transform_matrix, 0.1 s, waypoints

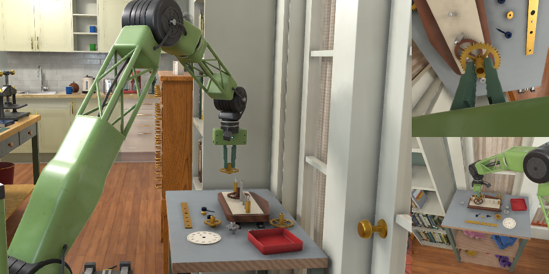R 858 144 151, 0 0 -100, -77 64 0, 16. Base. Camera -353 -889 526, 72 68 -16, 69 -72 1
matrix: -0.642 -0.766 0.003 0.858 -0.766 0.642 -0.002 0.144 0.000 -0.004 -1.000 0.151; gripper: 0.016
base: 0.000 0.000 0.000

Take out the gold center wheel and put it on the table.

matrix: -0.650 -0.760 -0.001 0.848 -0.760 0.650 0.003 0.218 -0.002 0.003 -1.000 0.102; gripper: 0.008
